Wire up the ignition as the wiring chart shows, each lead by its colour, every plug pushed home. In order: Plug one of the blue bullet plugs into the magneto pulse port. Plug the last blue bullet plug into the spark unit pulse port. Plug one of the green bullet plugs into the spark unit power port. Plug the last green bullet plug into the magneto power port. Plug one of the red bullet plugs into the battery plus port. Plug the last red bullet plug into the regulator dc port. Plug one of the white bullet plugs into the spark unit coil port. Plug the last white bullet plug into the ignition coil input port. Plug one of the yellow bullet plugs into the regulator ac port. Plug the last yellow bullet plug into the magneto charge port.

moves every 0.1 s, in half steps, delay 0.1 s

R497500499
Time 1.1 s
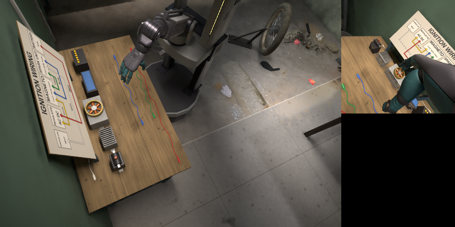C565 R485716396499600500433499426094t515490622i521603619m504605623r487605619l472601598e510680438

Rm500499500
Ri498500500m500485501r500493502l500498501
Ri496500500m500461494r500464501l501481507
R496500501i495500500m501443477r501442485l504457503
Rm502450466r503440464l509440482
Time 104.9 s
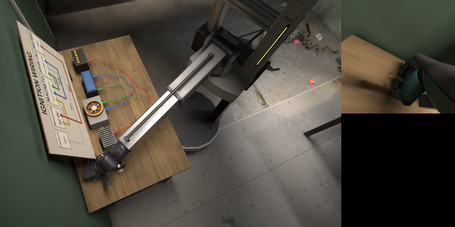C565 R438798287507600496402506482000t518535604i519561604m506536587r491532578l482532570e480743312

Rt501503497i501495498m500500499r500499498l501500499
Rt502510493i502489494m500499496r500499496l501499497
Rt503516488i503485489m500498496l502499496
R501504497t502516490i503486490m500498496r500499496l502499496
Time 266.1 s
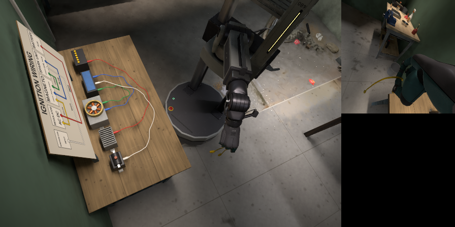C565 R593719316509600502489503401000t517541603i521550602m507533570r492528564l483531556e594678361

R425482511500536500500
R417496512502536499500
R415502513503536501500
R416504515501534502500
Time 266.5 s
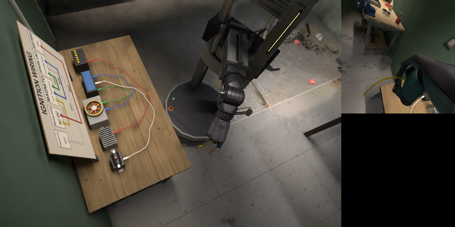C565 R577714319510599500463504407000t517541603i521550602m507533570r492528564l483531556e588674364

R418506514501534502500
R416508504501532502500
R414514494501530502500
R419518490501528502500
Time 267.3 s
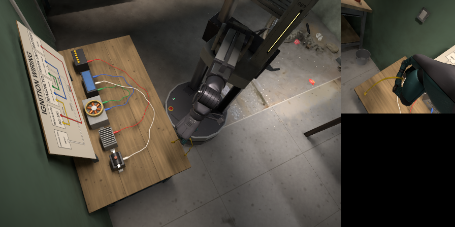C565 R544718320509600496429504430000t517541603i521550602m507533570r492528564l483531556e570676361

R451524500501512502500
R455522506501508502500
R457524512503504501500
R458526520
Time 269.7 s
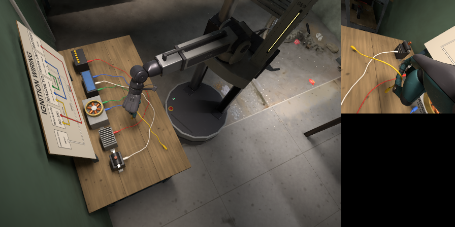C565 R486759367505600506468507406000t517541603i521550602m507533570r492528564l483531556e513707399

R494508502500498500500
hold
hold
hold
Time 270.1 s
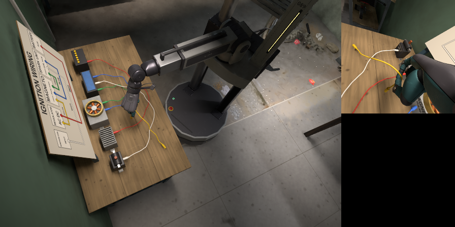C565 R485760368505600506470507405000t517541603i521550602m507533570r492528564l483531556e511708400

hold
hold
hold
hold
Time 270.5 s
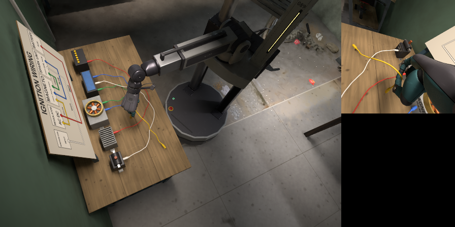C565 R485760368505600506469507405000t517541603i521550602m507533570r492528564l483531556e511708400

hold
R483504511
R467508525
R463522531
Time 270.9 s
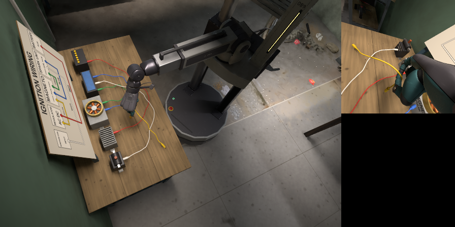C565 R483760370505600506469507405000t517541603i521550602m507533570r492528564l483531556e510708401

R472534528500502500500
R496544512
R520550497500504500500
R537548486502506499500
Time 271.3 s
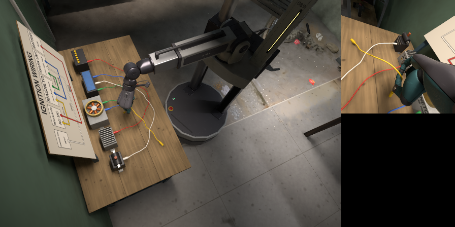C565 R479767375505600505469507405000t517541603i521550602m507533570r492528564l483531556e505713406

R545542483503508501500
R546540480501508502500
R546542480500508500500
R544542481500508500500
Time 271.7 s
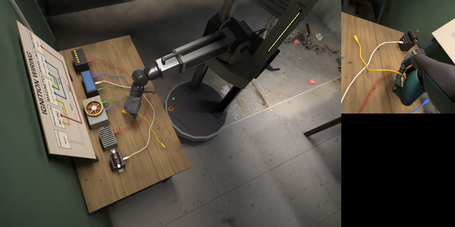C565 R487774372505600506464507407000t517541603i521550602m507533570r492528564l483531556e514720404

R542546482500510500500
R539548483500510500500
R536552482500510500500
R530554484500510500500
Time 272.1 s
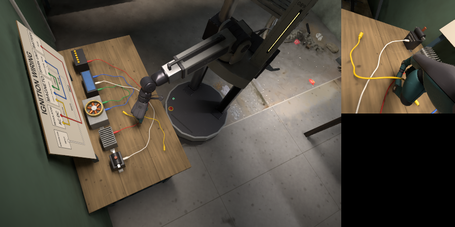C565 R496783369506600505458507410000t517541603i521550602m507533570r492528564l483531556e524727402

R527554486500510500500
R524550489502508499500
R518542491502506499500
R510526494500504500500
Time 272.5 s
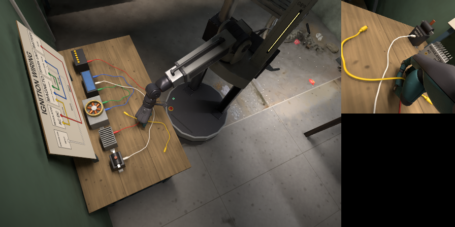C565 R502795366506600505451507413000t517541603i521550602m507533570r492528564l483531556e530736400

hold
hold
hold
hold
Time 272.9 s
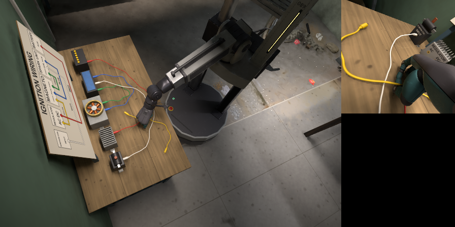C565 R503797366506600504450507414000t517541603i521550602m507533570r492528564l483531556e531738399

hold
hold
Rt500501500i499499499m500500504r500501502l501500503
Rt500493501i498510502m499502509r499502508l500501507
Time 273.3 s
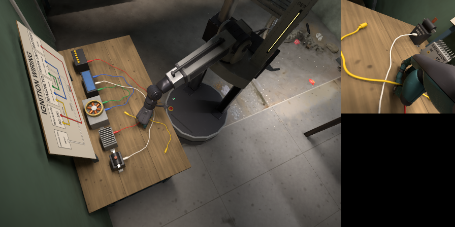C565 R503796366506600504450507414000t517541603i521550602m507533570r492528564l483531556e531738399

Rt499487501i497518503m499503514r499501507l499501511
Rt499487501i497517503l499501508
Rt500491500m500502507r500501503
Rt500495500r500501503l500501503
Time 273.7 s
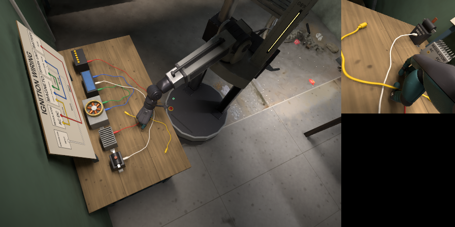C565 R503796366506600504450507414009t517528605i518568605m506535584r491530573l482532566e531738399

Rt501497499m500501502r500501503
Rt501498499r500501503l500501502
Rl500500502
Rt500499500l500500503
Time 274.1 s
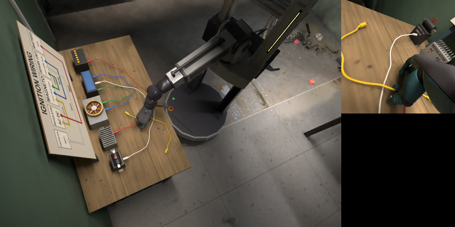C565 R503796366506600504450507414014t517525604i517570605m506536586r492531577l482533568e531738399

hold
hold
hold
hold
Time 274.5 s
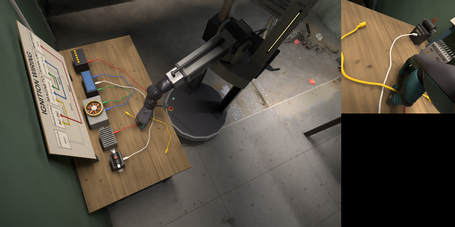C565 R503796366506600504450507414015t518524604i517570605m506536587r492532578l482532571e531738399

Rt500501500
Rt499498500i499503500
R500496496t498494502i499507500
R500488496t498489503i499509501
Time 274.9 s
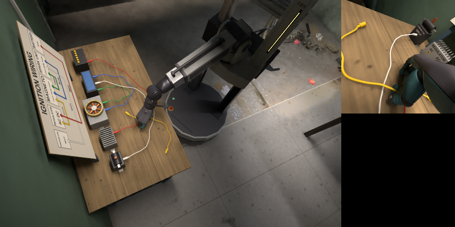C565 R503796366506600504450507414015t517524604i517571605m506536587r492532578l482532571e531738399

R501484497t497485506i498510506
R499484498t498481510i499510511
R499486498t498480513i499510514
R499488496t501493510i500504510
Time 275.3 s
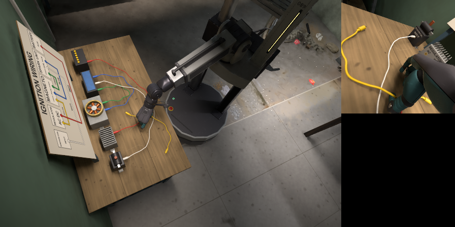C565 R503792366506600504450507413042t514504614i515585614m506536587r492532578l482532571e531735399

R501490497t501504504i500501504
R501494497i500501501
R501496497i500502500
hold
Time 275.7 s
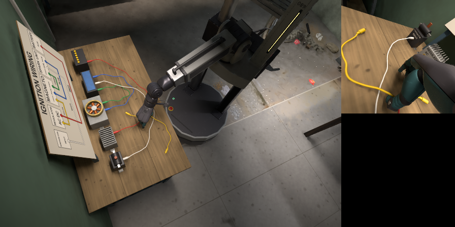C565 R503790366506600504450507414044t515504621i515589622m506536587r492532578l482532571e532733399

R500498496
R499498496
R499498498
R499498498
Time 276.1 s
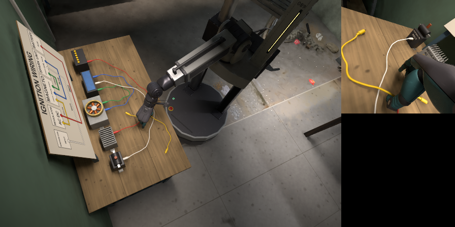C565 R503789366506600504450507414044t515505620i515590621m506536587r492532578l482532571e532732399

hold
R500502496
hold
hold
hold
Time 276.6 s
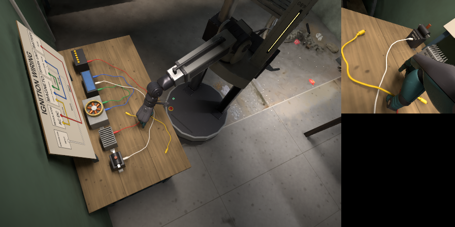C565 R503788366506600504450507414044t515505620i515590621m506536587r492532578l482532571e532732399

R503504501t500498501i500502500
R504504505t500495502i500506500
R505504507t500492501i500508499
R507502506t500490501i501509498
R507502506t500490500i501508498
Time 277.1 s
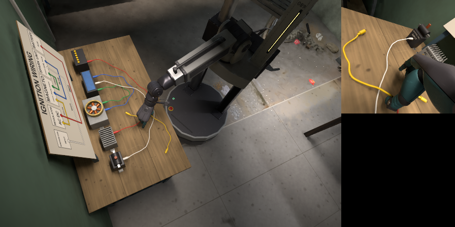C565 R503789367506600504450507413052t515500622i515596621m506536587r492532578l482532571e532732400

R507502508
R505500507
R505494507
R503486503
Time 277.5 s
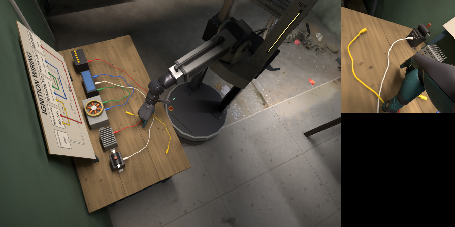C565 R505788369506600504450507414065t515490622i516603619m506536587r492532578l482532571e534731402

R504480500
R502476499
R501476497
R501486497
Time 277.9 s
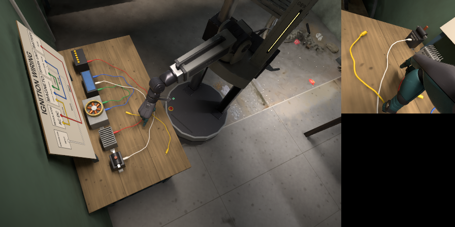C565 R505784370506600504450507414066t515490622i516603619m506536587r492532578l482532571e534727403

R501498497
hold
hold
R508502476499510498500t500504500i499497501
